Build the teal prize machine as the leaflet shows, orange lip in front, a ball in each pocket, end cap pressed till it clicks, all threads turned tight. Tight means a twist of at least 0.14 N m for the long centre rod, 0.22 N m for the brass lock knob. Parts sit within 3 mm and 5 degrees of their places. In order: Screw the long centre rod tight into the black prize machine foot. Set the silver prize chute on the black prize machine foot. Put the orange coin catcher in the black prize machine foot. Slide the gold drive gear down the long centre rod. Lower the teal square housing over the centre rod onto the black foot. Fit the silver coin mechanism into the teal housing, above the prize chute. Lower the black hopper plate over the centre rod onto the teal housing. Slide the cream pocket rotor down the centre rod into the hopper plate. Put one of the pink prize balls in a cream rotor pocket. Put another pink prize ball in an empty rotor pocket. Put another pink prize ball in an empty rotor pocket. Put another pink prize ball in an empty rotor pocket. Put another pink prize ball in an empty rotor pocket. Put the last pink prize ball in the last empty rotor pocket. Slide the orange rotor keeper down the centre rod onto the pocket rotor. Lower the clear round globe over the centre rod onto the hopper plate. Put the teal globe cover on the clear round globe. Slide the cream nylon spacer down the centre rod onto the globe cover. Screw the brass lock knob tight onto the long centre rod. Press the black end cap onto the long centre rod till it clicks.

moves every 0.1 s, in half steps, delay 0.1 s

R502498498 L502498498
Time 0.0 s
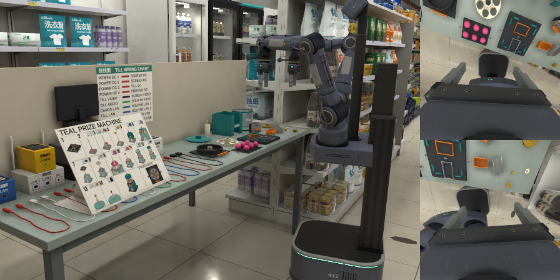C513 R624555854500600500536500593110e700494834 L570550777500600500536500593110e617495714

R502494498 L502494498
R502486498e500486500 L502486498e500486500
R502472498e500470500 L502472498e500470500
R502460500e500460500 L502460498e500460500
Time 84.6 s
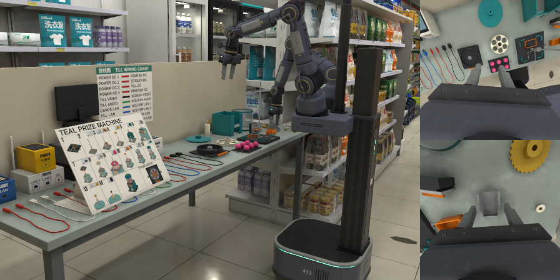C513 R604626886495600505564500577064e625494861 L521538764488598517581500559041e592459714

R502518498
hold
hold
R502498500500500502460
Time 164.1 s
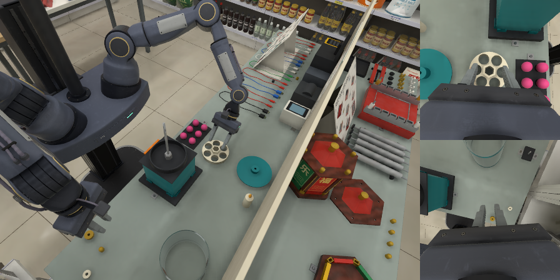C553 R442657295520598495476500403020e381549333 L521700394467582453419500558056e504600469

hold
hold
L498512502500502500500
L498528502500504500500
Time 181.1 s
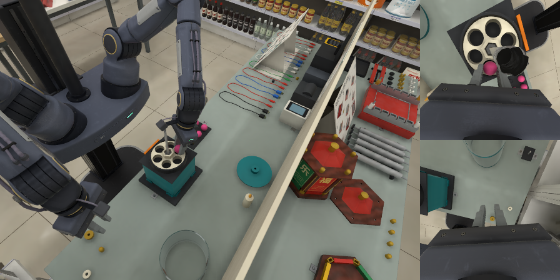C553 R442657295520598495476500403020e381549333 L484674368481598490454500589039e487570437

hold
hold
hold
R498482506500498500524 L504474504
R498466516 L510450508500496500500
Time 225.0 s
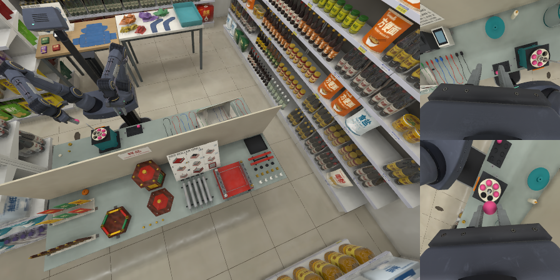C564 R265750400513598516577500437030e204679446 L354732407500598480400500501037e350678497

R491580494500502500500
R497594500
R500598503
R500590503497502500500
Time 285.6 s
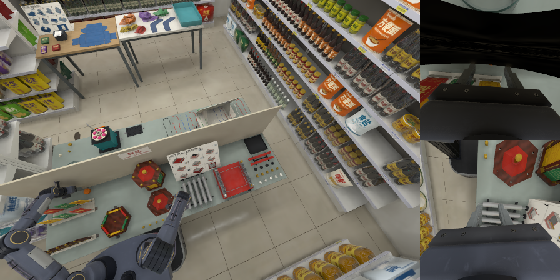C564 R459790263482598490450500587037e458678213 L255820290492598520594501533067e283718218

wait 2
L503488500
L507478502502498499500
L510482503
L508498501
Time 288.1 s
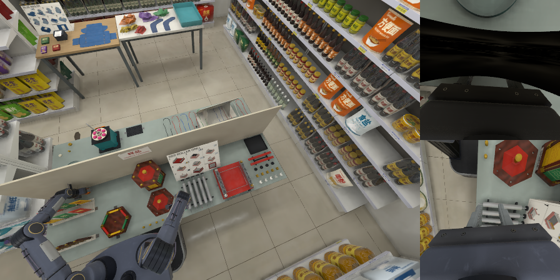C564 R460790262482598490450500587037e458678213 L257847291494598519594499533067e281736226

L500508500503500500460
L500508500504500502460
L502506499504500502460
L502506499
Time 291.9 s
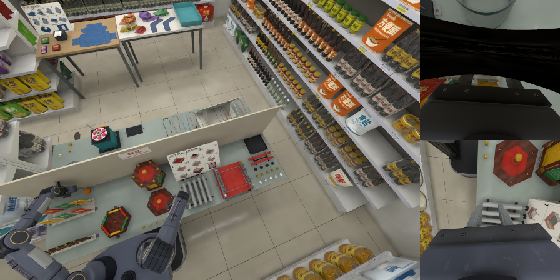C564 R459790263482598490450500587037e458678213 L256820291494598520594499533066e283719218

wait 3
L510510503504492502540
L516524508506484505540
L522536513508478507540
L526544515508474507540
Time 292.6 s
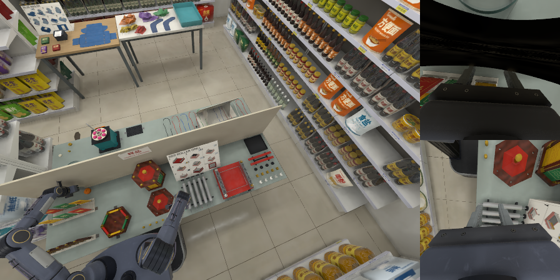C564 R459790263482598490450500587037e458678213 L258824292490597522592501540066e286719222

L525542514509476506540
L520536510508482507527
L511538504505490504500
L504540499501496502500
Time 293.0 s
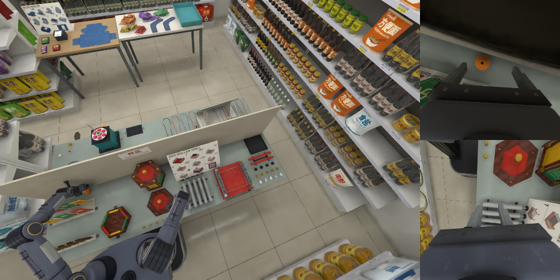C564 R459790263482598490450500587037e458678213 L263833295482595525584502554110e293722229

L500542497
L500538500
L500534497
L500524497
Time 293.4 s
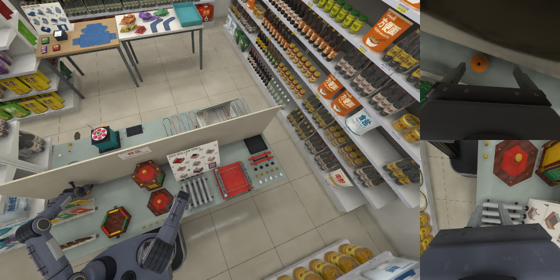C564 R459790263482598490450500587037e458678213 L263842296481595525584502555110e293729232

L499520498
L499518498
L500518497
L500514497
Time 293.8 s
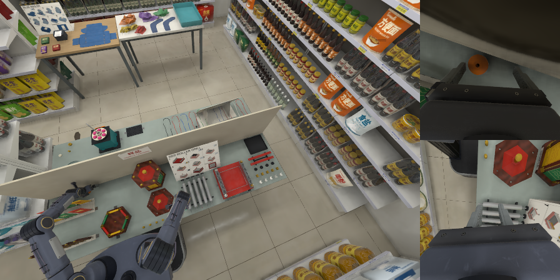C564 R459790263482598490450500587037e458678213 L263847296481595525584502555110e293732233

L500508497
hold
L500498500
hold
L503498500
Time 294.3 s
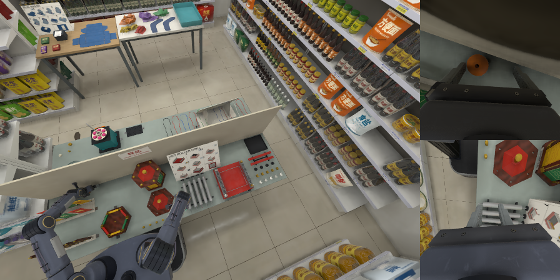C564 R459790263482598490450500587037e458678213 L263849296481595525584502555110e293733234

L512498503502506499500
L522496509502514499500
L529496513502522499500
L535498514500526497500
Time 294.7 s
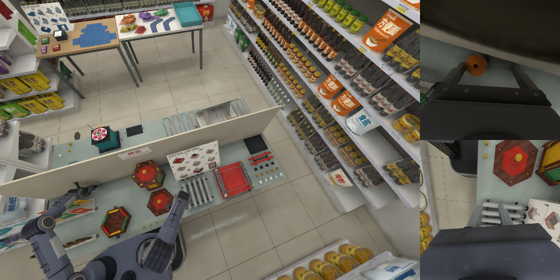C564 R459790263482598490450500587037e458678213 L268848298484595528588501547110e292733233

L538498512504524499500
L538498512508522501500
L538498512515512504500
L537498513523504508500
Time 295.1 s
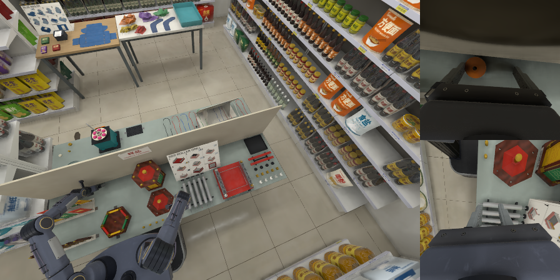C564 R459790263482598490450500587037e458678213 L275848301488593535594500533110e293731233

L537498513527500510500
L536498511526500508500
L529498509520500507500
L516496505515500507500
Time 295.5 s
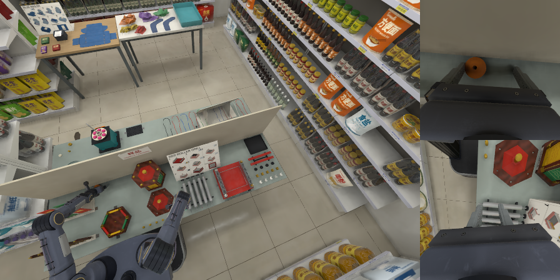C564 R460790263482598490450500587037e458678213 L283848303482584551594500533110e308729240

L508498501
L502498499503500500500
hold
hold
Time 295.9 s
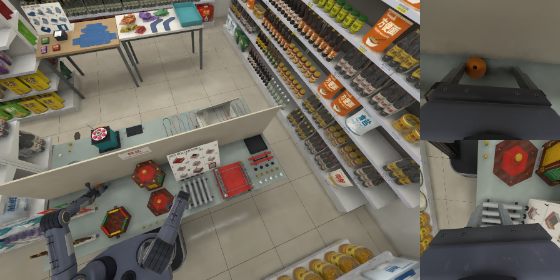C564 R460790263482598490450500587037e458678213 L284848304481582554594500533110e312730241

L500498497500500500460
L500498497500500500460
L500498500500500500460
L500498500500500500460
L499500498500500500460
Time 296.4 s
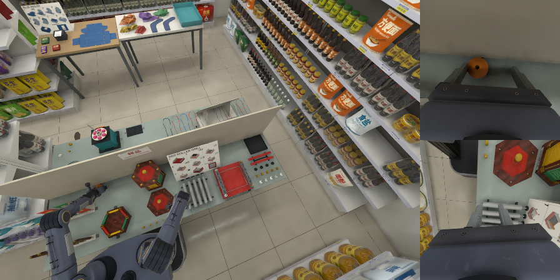C564 R460790263482598490450500587037e458678213 L284848304481582554594500533086e312730241

L500500497500500500460
L500498497500500500460
L500498497502500499460
L499498498502500499490
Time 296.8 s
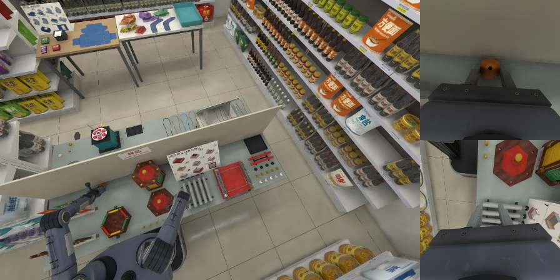C564 R460790263482598490450500587037e458678213 L284848304481582554594500533044e311730241

L499498498500500500490
L499498498500500500490
hold
hold
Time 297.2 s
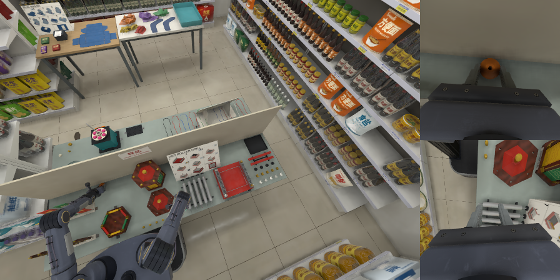C564 R460790263482598490450500587037e458678213 L284848304481582554594500533044e311730241

hold
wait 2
L503478490
L505454484
L506438481
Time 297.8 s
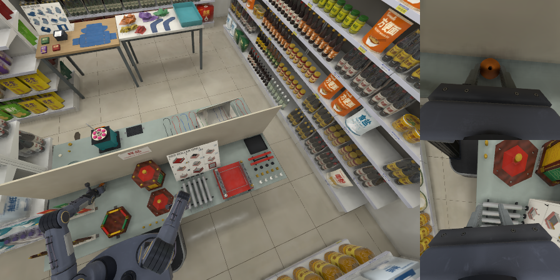C564 R459790263482598490450500587037e458678213 L284845303481582555594500533044e312725239

L506434478
L508430477
L508430477
L507424480
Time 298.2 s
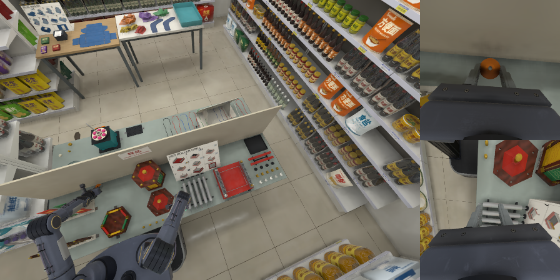C564 R460790263482598490450500587037e458678213 L286831298481582555594500533044e313711232

L504418482500502500500
L504406482500504500500
L503398478500506500500
L501404467500506500500
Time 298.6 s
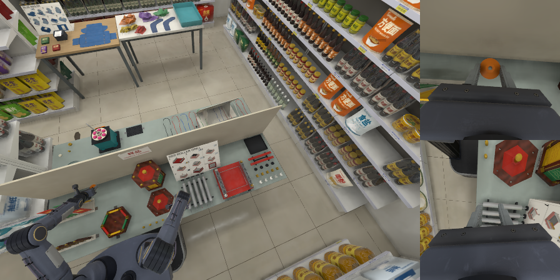C564 R460790263482598490450500587037e458678213 L287812294482582555595500531044e311697219

L494414455500506500500
L487428435500506500500
L483436416500506500500
L482452404500506500500
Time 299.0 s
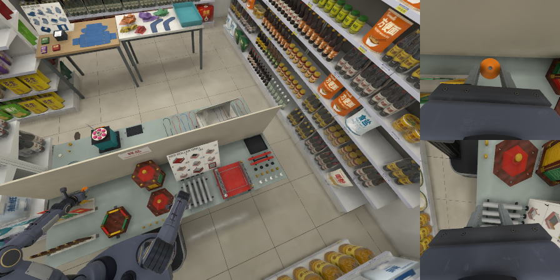C564 R460790263482598490450500587037e458678213 L286794283485582556596500526044e306685198

L478462397500506500500
L477470398500506500500
L477474398499506498500
L481480410
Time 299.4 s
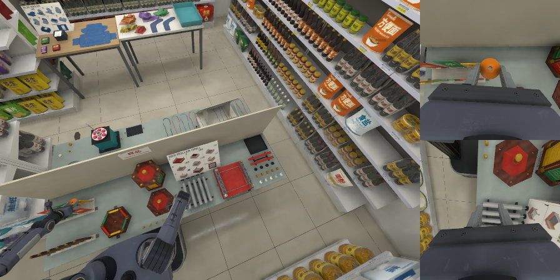C564 R459790263482598490450500587037e458678213 L281786261487581557598500522044e300681173

L481486424500504500500
L485488432500504500500
L484488427500504500500
L483490426500504500500
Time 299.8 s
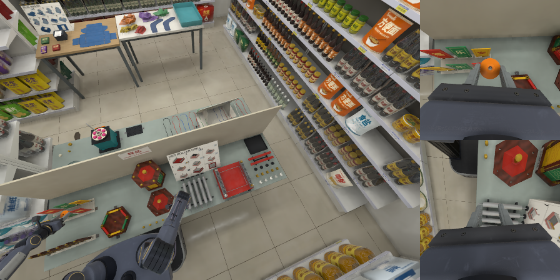C564 R459790263482598490450500587037e458678213 L277783245489582557598500519044e303679158

L482490421500504500500
L479490411500506500500
L475488399500506500500
L475490392500506500500
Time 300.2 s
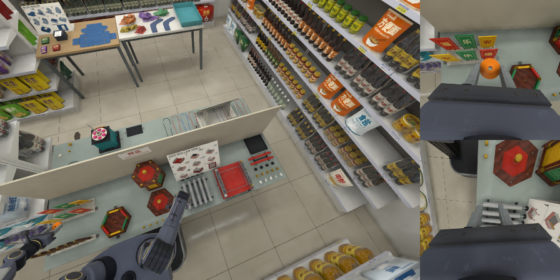C564 R459790263482598490450500587037e458678213 L273781227491582557599500516044e316676153

L475492392500506500500
L475494392500506500500
L474498390498506501500
L474502390497506500500
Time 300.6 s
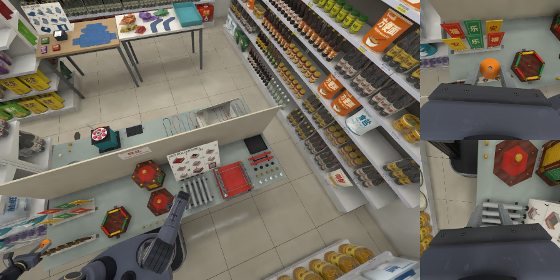C564 R459790262482598490450500587037e458678213 L268779204493581558599500512044e323674154

L474506390499506498500
L474512390499506498500
L475520392498506501500
L478534402498506501500
